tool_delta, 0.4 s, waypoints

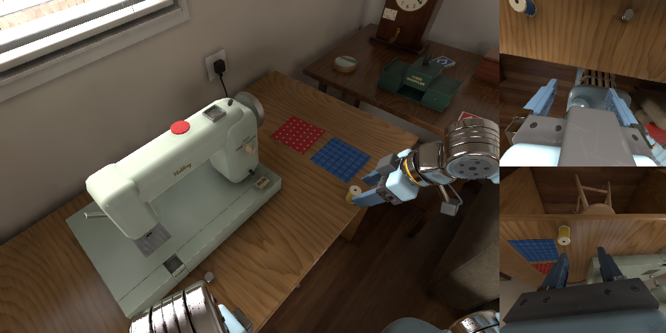R 229 520 346, -41 87 27, -54 0 -84, 54. L -74 501 38, 0 100 0, 70 0 71, 94. Camera 632, -4 77 63, 100 6 0

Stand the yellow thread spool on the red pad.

R515473515485449484500 L500500500500500500500
